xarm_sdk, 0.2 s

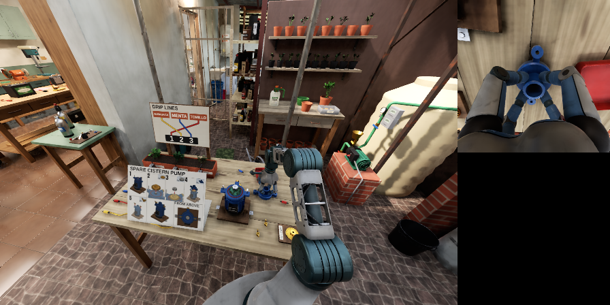R 547 -292 47, 0 0 -100, 37 -93 0, 35, tips 0 -26 156, 27 0 156, 0 27 157, -27 0 157. Base. Camera 23 133 783, 77 -27 -58, -33 -94 0
arm.set_servo_cartesian([547.5, -292.3, 47.4, -179.9, 0.0, 21.6])
arm.set_gripper_position(183)
arm.move_thumb(0.0, -26.1, 156.5)
arm.move_index(26.8, 0.0, 156.4)
arm.move_middle(0.0, 27.4, 157.1)
arm.move_ring(-26.8, 0.0, 156.8)
base.move(0.0, 0.0, 0.0)

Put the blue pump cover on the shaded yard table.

arm.set_servo_cartesian([546.8, -291.7, 49.3, -180.1, -0.1, 21.5])
arm.set_gripper_position(104)
arm.move_thumb(0.0, -8.1, 148.4)
arm.move_index(-1.7, 0.0, 141.2)
arm.move_middle(0.0, -2.1, 141.6)
arm.move_ring(1.9, 0.0, 141.6)
base.move(0.1, 0.0, 0.0)
